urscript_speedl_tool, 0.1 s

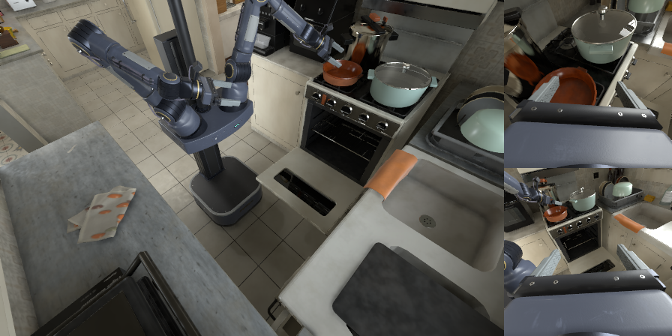R -102 474 750, 88 37 31, 31 5 -95, 110. L 428 574 1195, 84 52 -15, -29 20 -94, 110. Camera 1665, -5 77 63, 100 6 0

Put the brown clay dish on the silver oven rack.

speedl(in_tool([0.000, 0.000, 0.000, 0.00, 0.00, 0.00]), a=5) # right
rq_move(0) # right
speedl(in_tool([-0.092, 0.049, 0.066, 0.22, -0.36, -0.13]), a=5) # left
rq_move(0) # left
